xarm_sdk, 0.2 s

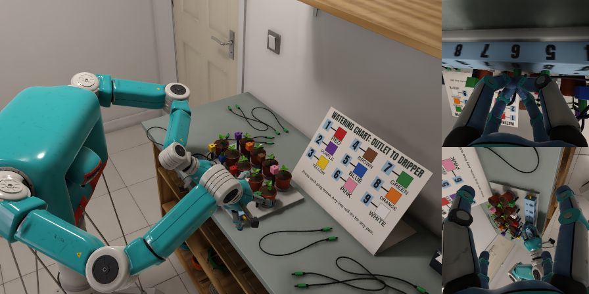R 602 -139 249, 25 60 -76, -96 24 -12, 126, tips 0 -73 123, 72 0 123, 0 72 123, -72 0 123. L 521 133 70, 70 24 -68, -71 39 -59, 1, tips 0 6 120, 5 0 119, 0 -8 121, -10 0 121. Base. Camera 604 -938 1003, -6 81 -59, 100 8 0
right.set_servo_cartesian([602.4, -138.7, 249.0, -170.8, 39.7, -98.2])
right.set_gripper_position(850)
right.move_thumb(0.0, -72.6, 123.2)
right.move_index(72.5, 0.0, 123.2)
right.move_middle(0.0, 72.4, 123.3)
right.move_ring(-72.4, 0.0, 123.3)
left.set_servo_cartesian([521.3, 133.0, 69.8, -139.0, 26.2, -97.9])
left.set_gripper_position(4)
left.move_thumb(0.0, 5.7, 119.5)
left.move_index(4.6, 0.0, 118.6)
left.move_middle(0.0, -8.3, 120.9)
left.move_ring(-10.1, 0.0, 120.8)
base.move(0.0, 0.0, 0.0)

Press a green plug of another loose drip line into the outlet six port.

right.set_servo_cartesian([603.6, -138.9, 248.6, -170.9, 39.7, -98.3])
right.move_thumb(0.0, -72.5, 123.2)
right.move_index(72.3, 0.0, 123.3)
right.move_middle(0.0, 72.3, 123.3)
right.move_ring(-72.3, 0.0, 123.3)
left.set_servo_cartesian([519.6, 132.7, 55.5, -140.3, 25.9, -98.7])
left.set_gripper_position(0)
left.move_thumb(0.0, -7.9, 109.8)
left.move_index(-16.2, 0.0, 102.7)
left.move_middle(0.0, 16.6, 101.8)
left.move_ring(16.2, 0.0, 101.8)
